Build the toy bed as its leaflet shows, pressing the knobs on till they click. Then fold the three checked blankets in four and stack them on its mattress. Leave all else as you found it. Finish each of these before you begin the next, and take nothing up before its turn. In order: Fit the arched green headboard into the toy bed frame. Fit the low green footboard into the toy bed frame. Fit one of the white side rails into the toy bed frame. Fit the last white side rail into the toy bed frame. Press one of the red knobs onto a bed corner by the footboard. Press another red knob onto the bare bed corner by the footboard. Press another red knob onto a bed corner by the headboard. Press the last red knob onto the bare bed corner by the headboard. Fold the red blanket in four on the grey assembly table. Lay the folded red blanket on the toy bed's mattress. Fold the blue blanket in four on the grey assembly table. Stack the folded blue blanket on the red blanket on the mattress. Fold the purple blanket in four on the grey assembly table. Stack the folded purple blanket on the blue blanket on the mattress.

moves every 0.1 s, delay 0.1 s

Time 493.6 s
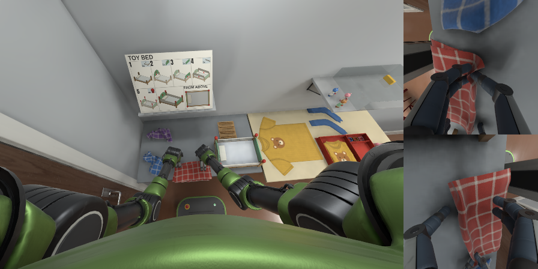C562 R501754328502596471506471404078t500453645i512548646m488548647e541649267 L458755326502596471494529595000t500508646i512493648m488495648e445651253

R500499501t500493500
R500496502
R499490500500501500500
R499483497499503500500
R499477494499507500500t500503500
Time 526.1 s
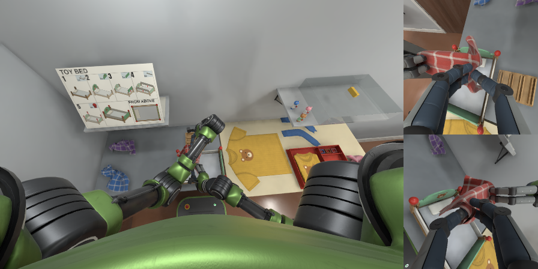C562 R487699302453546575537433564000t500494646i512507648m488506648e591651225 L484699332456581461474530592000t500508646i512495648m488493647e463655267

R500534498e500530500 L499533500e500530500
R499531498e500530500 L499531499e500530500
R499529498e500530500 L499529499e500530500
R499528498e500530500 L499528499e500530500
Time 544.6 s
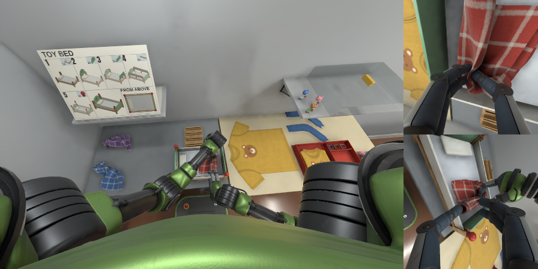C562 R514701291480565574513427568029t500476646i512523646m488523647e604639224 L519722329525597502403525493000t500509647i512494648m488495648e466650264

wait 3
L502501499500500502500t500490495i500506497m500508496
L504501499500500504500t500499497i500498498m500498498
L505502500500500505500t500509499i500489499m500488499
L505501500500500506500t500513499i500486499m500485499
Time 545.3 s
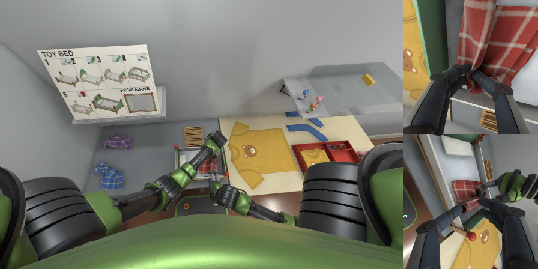C562 R514701291480565574513427568029t500476646i512523646m488523647e604639224 L519723328524597501403524493000t500509646i512493647m488495648e467649265

L505501499499500506500t500514500i500487500m500485500
L505500499499500506500t500508500i500493500m500492500
L505499499500500506500t500503500
L504500499500500507500
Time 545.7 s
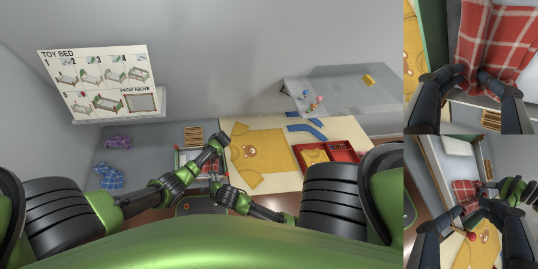C562 R514701291480565574513427568029t500476646i512523646m488523647e603639224 L521723329518598501402518493025t500522645i512480646m488480647e470647267

L504499500500500507500
L502500499499500506500
L501500500500500504500
L500500499
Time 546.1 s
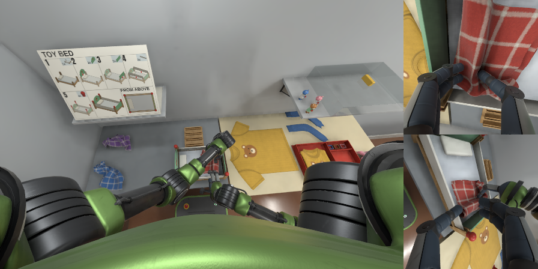C562 R514701291480565574513427568029t500476646i512523646m488523647e604639224 L522723329511599500401511493026t500522645i512480646m488479647e474645270

hold
hold
L498494499t500505500i500495500m500495500
L497488499t500513500i500486500m500487500
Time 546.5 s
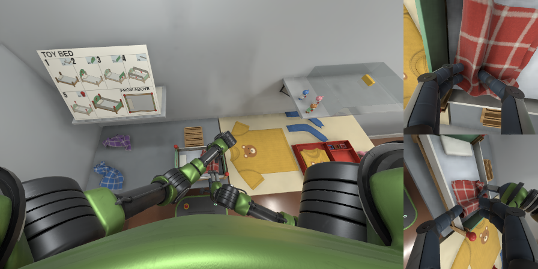C562 R514701291480565574513427568029t500476646i512523646m488523647e603639224 L522723329509600500401509493026t500522645i512480646m488479647e475645270

L495478499500502500500t500516500i500483500m500484500
L494473498500504501500
L493474498500510501500i500493500
L493480497500516501500
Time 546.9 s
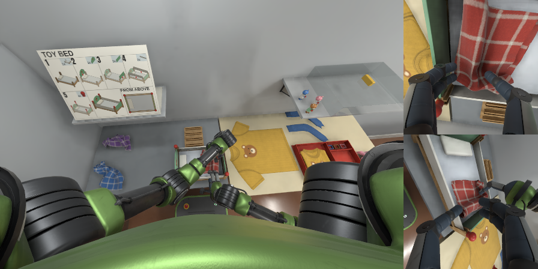C562 R514701291480565574513427568029t500476646i512523646m488523647e603639224 L521719329509600500401509495054t500536645i512465646m488466647e474646269

L493487496500521500500
L493491495500523500500
L493492496500524500500
L494493496500524501500
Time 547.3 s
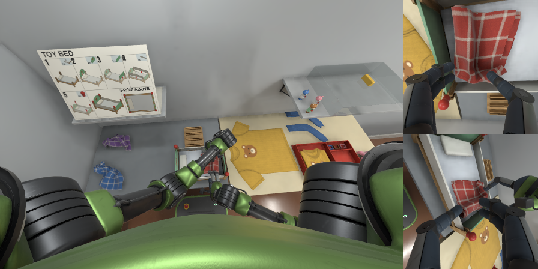C562 R514701291480565574513427568029t500476646i512523646m488523647e604639224 L519713328508600499401508513059t500539645i512463646m488463647e471648266

L494493496500524501500
L494494496500524501500
L494494496500524500500
L494494496501524500500
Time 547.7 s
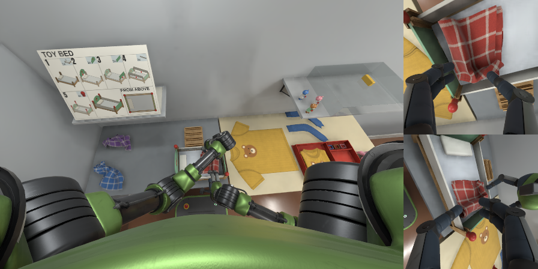C562 R514701291480565574513427568029t500476646i512523646m488523647e604639224 L518712327507600496408508538059t500539645i512463646m488463647e468650262

L494494496501524500500
L494495496501524500500
L496497496501524500500
L497499496500524500500
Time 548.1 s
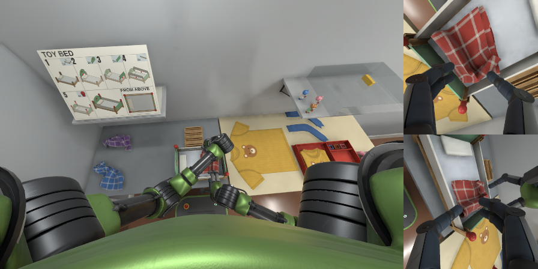C562 R514701291480565574513427568029t500476646i512523646m488523647e604639224 L516710326506600495420507560059t500539645i512463646m488463647e464651258

L498501496500524501500
L499501496501524500500
L500502496501524500500
L500502495501524500500
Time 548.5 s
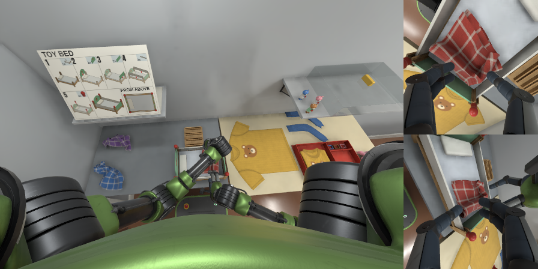C562 R514701291480565574513427568029t500476646i512523646m488523647e604639224 L516710325504600494438507578059t500539645i512463646m488463647e461652255

L500502496501524500500
L499502496501524500500
L499502496501524500500
L499502496500524500500
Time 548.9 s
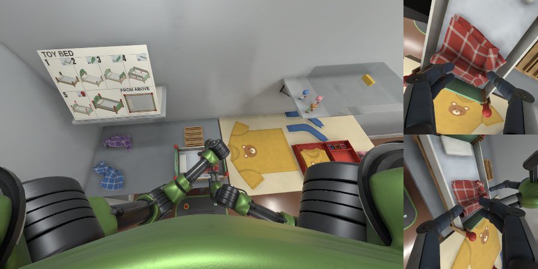C562 R514701291480565574513427568029t500476646i512523646m488523647e604639224 L516711324502600494460506591059t500539645i512463646m488463647e458653252

L499502496500522500500
L499502497500519500500
L500501497501515499500
L499501498501511499500
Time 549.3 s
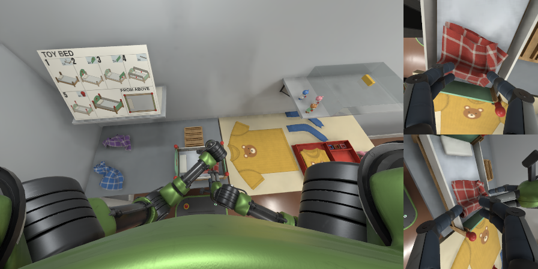C562 R514701291480565574513427568029t500476646i512523646m488523647e604639224 L516711323500600494483506598059t500539645i512463646m488463647e456654250

L499500498500507499500
L499500499500504500500
hold
hold
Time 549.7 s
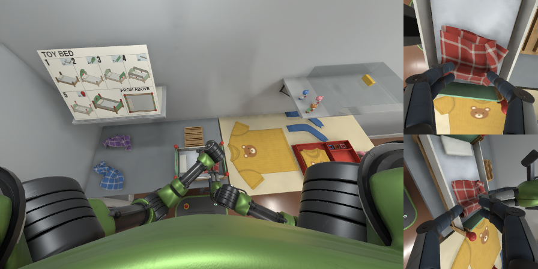C562 R514701291480565574513427568029t500476646i512523646m488523647e604639224 L516712323500600494493506600059t500539645i512463646m488463647e454654249

hold
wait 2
R505499497500499499500 L497500500502500500500
R511499495499499498500 L494500502505500500500
R521498493499498496500 L489501504508500500500
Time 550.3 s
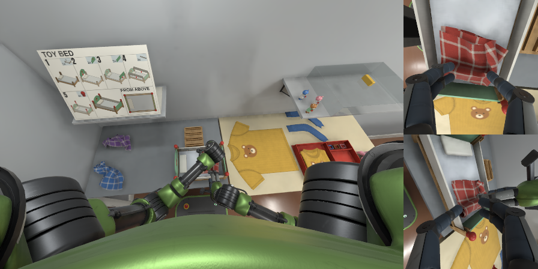C562 R515701290480565573512427568029t500476646i512523646m488523647e604638224 L515712323500600495494505600059t500539645i512463646m488463647e454654249

R528498491499498495500 L485502505512500501500
R536497489498497494500 L480503506514500501500
R540498487498497493500 L479504508516500501500
R540498488498496492500 L480508508516500501500
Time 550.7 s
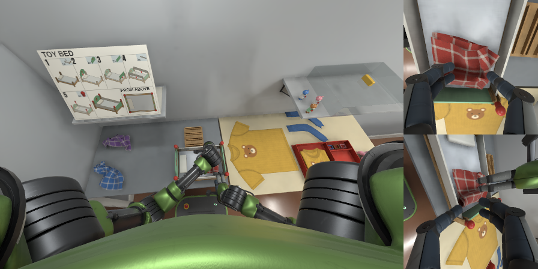C562 R524701288482567572507428569029t500476646i512523646m488523647e607634219 L511713325499600507493493600059t500539645i512463646m488463647e450654245

R536499489499495493500 L483513509516500501500
R529499492499495494500 L486517509515500501500
R521499493499496495500 L488519511514500501500
R513499496 L491515515511500500500
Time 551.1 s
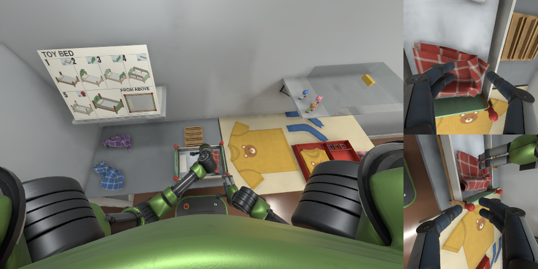C562 R535700285483569570498429570029t500476646i512523646m488523647e607628206 L506716328498597523493477597059t500539645i512463646m488463647e446655241

L494511520509500500500
L496506524
L498502526
L498499526
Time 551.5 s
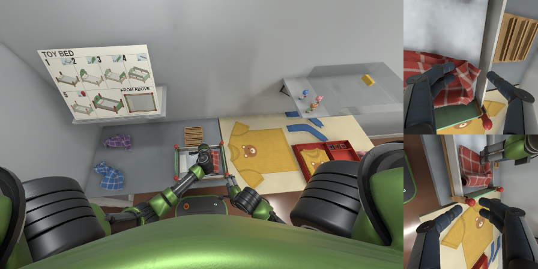C562 R537700284484570569496429571029t500476646i512523646m488523647e605626200 L504720335498595532494468595059t500539645i512463646m488463647e446655241

L497497526
L497493525
L497490523499500500500
L498485518496500500500
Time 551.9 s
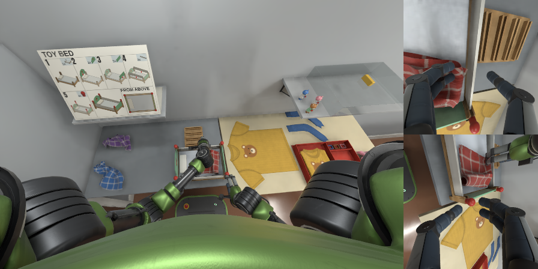C562 R537700284484570569496429571029t500476646i512523646m488523647e605626200 L504719343498595532494468595059t500539645i512463646m488463647e449655245

L499480512492500500500
L499477504488500499500
L499477497486500499500
L499478490485501499500
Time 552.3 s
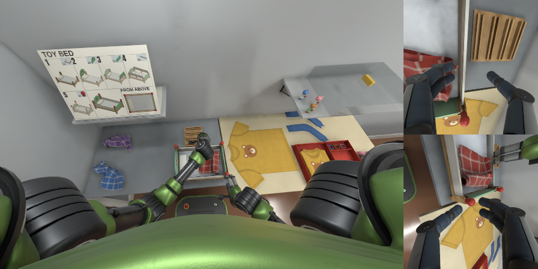C562 R537700284484570569496429571029t500476646i512523646m488523647e605626200 L503713346498597524493476597059t500539645i512463646m488463647e452654248

L498481484484501499500
L498484483485500499500
L498487484487500499500
L498490487490500499500
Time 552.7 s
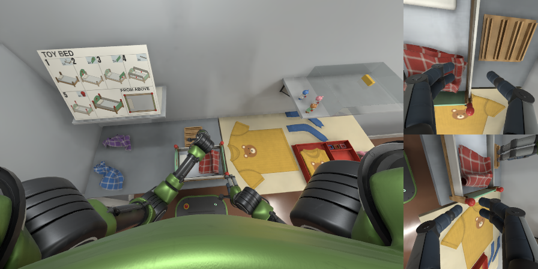C562 R537700284484570569496429571029t500476646i512523646m488523647e605626200 L503708342499600508494492599059t500539645i512463646m488463647e453654250

L498493490492500499500
L499495493
hold
hold
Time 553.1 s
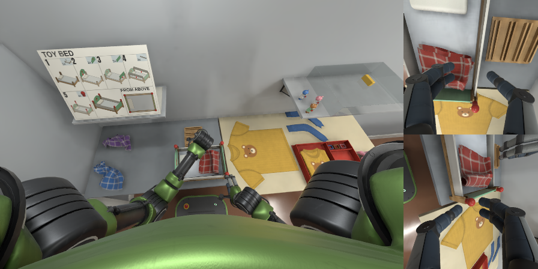C562 R537700284484570569496429571029t500476646i512523646m488523647e605626200 L503706339500600500493500600059t500539645i512463646m488463647e453654251

hold
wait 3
R498500499
hold
hold
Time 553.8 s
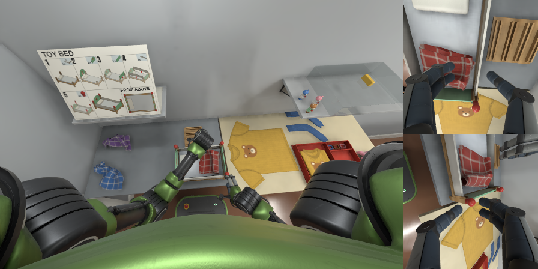C562 R537700284484570569496429571029t500476646i512523646m488523647e605626200 L503705338500600500493500600059t500539645i512463646m488463647e453654251

hold
hold
R499499499
R499495499e499495498 L499495499e500496500
R499487499e499487498 L499488499e500488500
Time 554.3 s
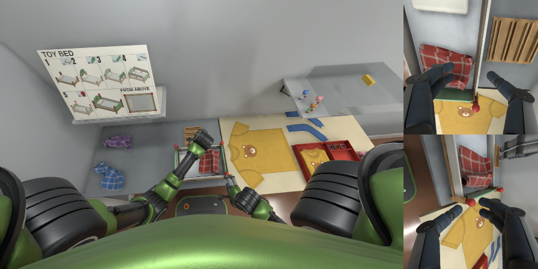C562 R537700284484570569496429571029t500476646i512523646m488523647e606626201 L503706338500600500493500600059t500539645i512463646m488463647e453654251

R500477499e499478498 L499477499e500479500
R499469499e500472498 L499469499e500473501
R499465499e500469499 L499465500e501471501
R499466500e500469499 L499466500e501470501
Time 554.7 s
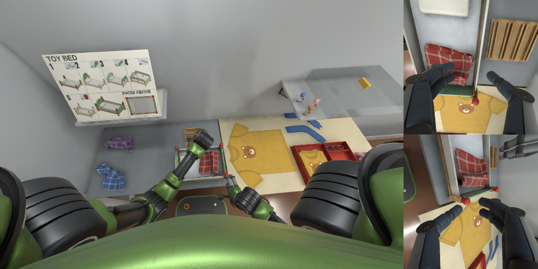C562 R533697286483570569495429571029t500476646i512523646m488523647e602624203 L498702340500600500492500600059t500539645i512463646m488463647e449652252

R499467500e500469499 L499467500e501470501
R499469499e500470500 L499469499e500470500
R499471499e500470500 L499471499e500470500
R499475499e500471501 L499475499e500470500
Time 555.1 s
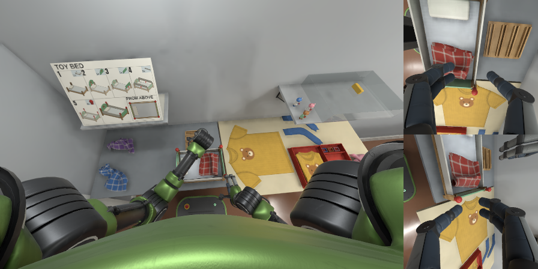C562 R534700284483570569495429571029t500476646i512523646m488523647e603629200 L500706338500600500493500600059t500539645i512463646m488463647e451657250

Re500478501 Le500477500
hold
L499497499
hold
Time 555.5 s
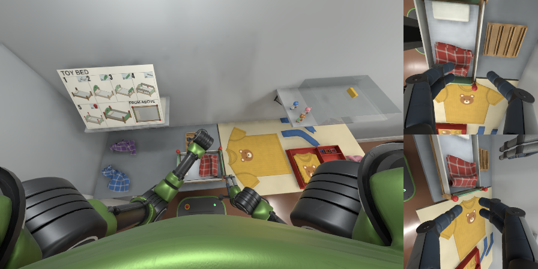C562 R534706285482570569494429571029t500476646i512523646m488523647e604632203 L498712338500600500491500600059t500539645i512463646m488463647e451660250

hold
hold
B500502500
B498508500
R499499499 B495518500
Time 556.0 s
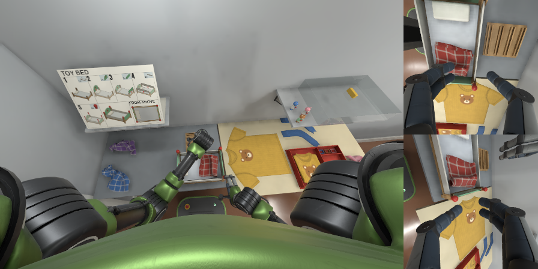C562 R534706285482570569494429570029t500476646i512523646m488523647e604632204 L498712338500600500491500600059t500539645i512463646m488463647e451660250

L497499499500500500500 B491530500
B488541500
B486550500
B484557500
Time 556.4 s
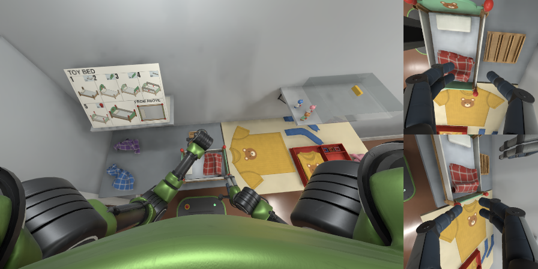C562 R534700283484570569496429571029t500476646i512523646m488523647e601626200 L499706338499600499494501600059t500539645i512463646m488463647e448654250

B482563500
B481566500
B481567500
B482566500
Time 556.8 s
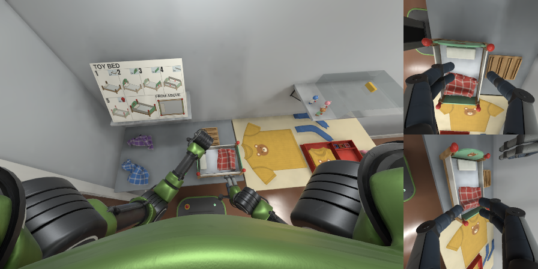C562 R532700285483570569495429571029t500476646i512523646m488523647e601626202 L497706339500600499493501600059t500539645i512463646m488463647e448654251

B482564501
B483560501
B485553500
B487545500
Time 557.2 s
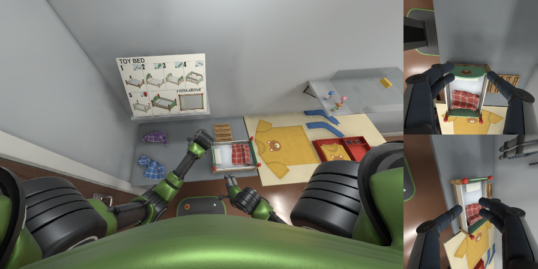C561 R530703286484570569496429571029t500476646i512523646m488523647e599629203 L496709341500600500494500600059t500539645i512463646m488463647e447657254

B490535500
B493525500
B496514500
hold
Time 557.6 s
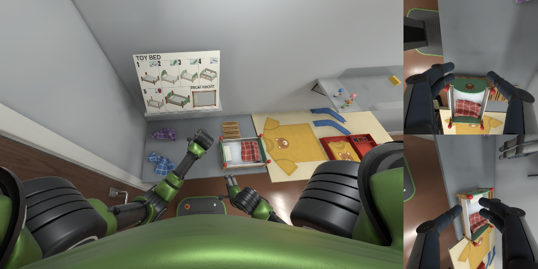C562 R532702282484570569495429570029t500476646i512523646m488523647e602628199 L498708336500600500493500600059t500539645i512463646m488463647e450656249

hold
hold
hold
hold
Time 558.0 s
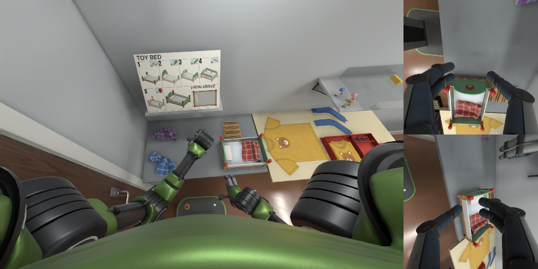C563 R533703282484570569496429571029t500476646i512523646m488523647e601628199 L499708336500600499493501600059t500539645i512463646m488463647e449656249

hold
L495500498500497500500t500504500i500496500m500495500
L495501497499494500500t500510500i500490500m500489500
L493503495498489500500m500490500
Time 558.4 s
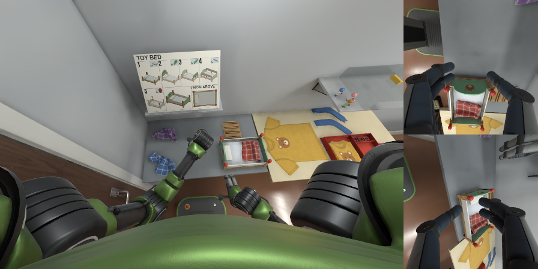C563 R532703282484570569495429571029t500476646i512523646m488523647e601628199 L498708336500600499493501600060t500539645i512462646m488462647e449656249

L490505492497485499500
L486507490496481499500
L483507489495478499500
L482507489495477499500
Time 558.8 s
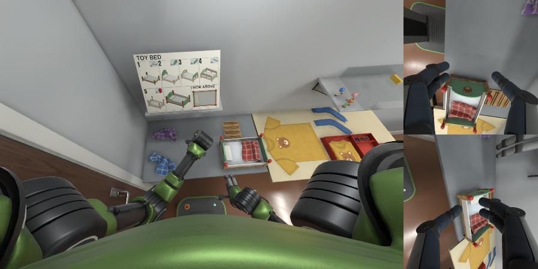C563 R532703282484570569496429571029t500476646i512523646m488523647e601628199 L495709334501600497479503598078t500548645i512453646m488453647e448656248

L482507489495476498500
L482508489495476498500
L482508489496476498500
L483508488496476498500
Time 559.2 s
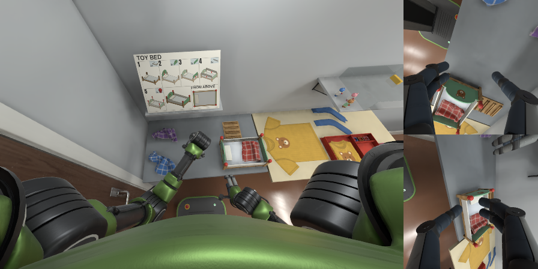C563 R532703282484570569496429571029t500476646i512523646m488523647e601628199 L490712331504600492456509589078t500548645i512453646m488453647e448656248

L482508488496476497500
L482508488496476497500
L482508488496476497500
L482508488496476497500
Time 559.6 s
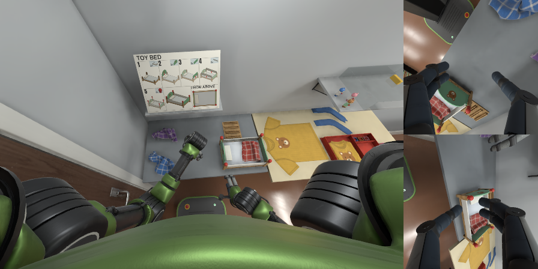C563 R532703282484570569496429571029t500476646i512523646m488523647e601628199 L485714327509599489435514575078t500548645i512453646m488453647e446657247

L482507488496476496500
L482507488497476496500
L481508488497476496500
L482508487498476496500
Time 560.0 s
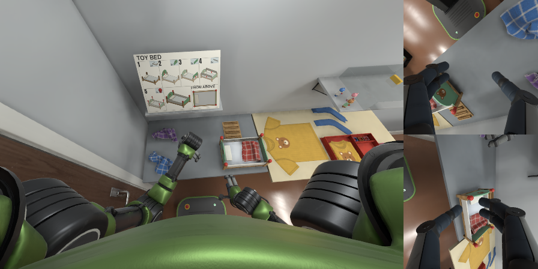C563 R532703282484570569496429571029t500476646i512523646m488523647e601628199 L480717324516598489419520555078t500548645i512453646m488453647e445657244

L482508488498476495500
L483508487498476495500
L484509486498476494500
L485510485498476494500
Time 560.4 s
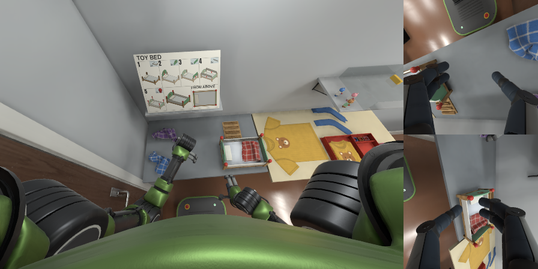C563 R532703282484570569496429571029t500476646i512523646m488523647e601628199 L475719320524597491409525533078t500548645i512453646m488453647e442657241

L486511484499476493500
L487512484499476493500
L487512484500477493500
L487512484500477493500
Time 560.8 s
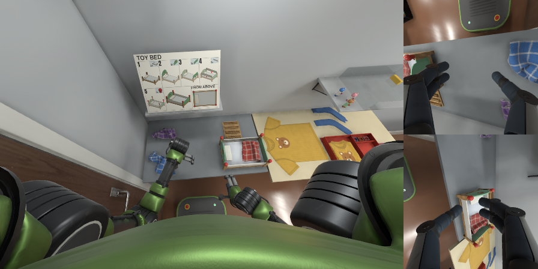C563 R532703282484570569496429571029t500476646i512523646m488523647e601628199 L471722316532595497406532508078t500548645i512453646m488453647e440657235

L487512484500477493500
L487511484501476493500
L488512483501476493500
L488511483502476493500
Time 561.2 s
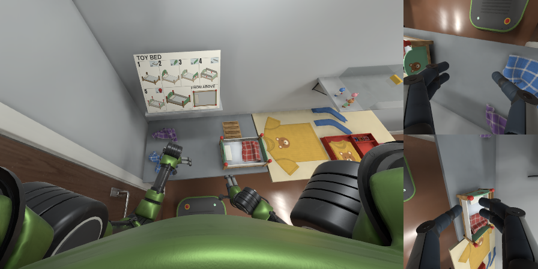C563 R532703282484570569496429571029t500476646i512523646m488523647e601628199 L467726312538592506409539485078t500548645i512453646m488453647e439656229

L488512484502477493500
L488512483503477493500
L488512484503477493500
L488512483504476494500
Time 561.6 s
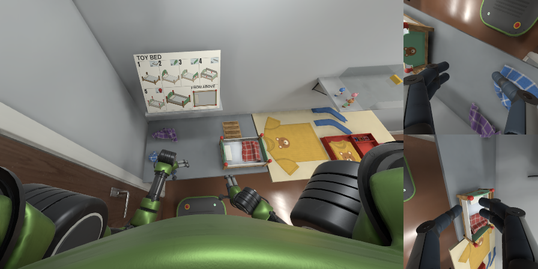C563 R532703282484570569496429571029t500476646i512523646m488523647e601628199 L464730307542589518419546464078t500548645i512453646m488453647e438655220

L488512483504476494500
L488512483504476494500
L489511484505477494500
L489511484505477495500
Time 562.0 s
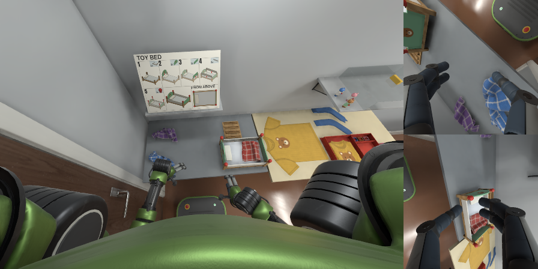C563 R532703282484570569496429571029t500476646i512523646m488523647e601628199 L460733302542585532433553447078t500548645i512453646m488453647e438653212

L489512483505477495500
L489512483506476496500
L489512484506476496500
L490513485506476496500
